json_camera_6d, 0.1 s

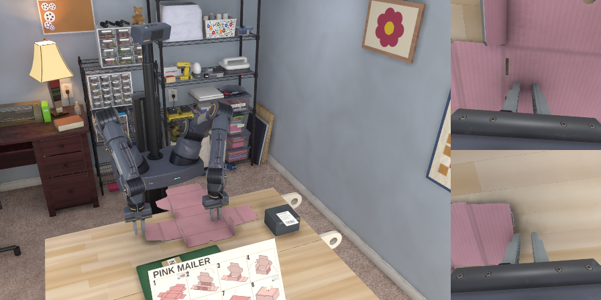R -368 348 1692, -1 89 45, -94 15 -32, 19. L -45 311 1809, -1 89 46, -93 16 -32, 20. Base. Camera 1120, 1 -89 -46
{"right": {"position": [-0.368, 0.348, 1.692], "rotation": [0.350, 0.429, -0.833, -0.937, 0.150, -0.317], "gripper": 0.019}, "left": {"position": [-0.045, 0.311, 1.809], "rotation": [0.355, 0.433, -0.829, -0.935, 0.159, -0.318], "gripper": 0.020}, "base": [0.000, 0.000, 0.000]}

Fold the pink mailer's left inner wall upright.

{"right": {"position": [-0.353, 0.330, 1.689], "rotation": [0.352, 0.428, -0.832, -0.936, 0.156, -0.315], "gripper": 0.020}, "left": {"position": [-0.044, 0.318, 1.811], "rotation": [0.355, 0.431, -0.829, -0.935, 0.158, -0.319], "gripper": 0.020}, "base": [0.000, 0.000, 0.000]}
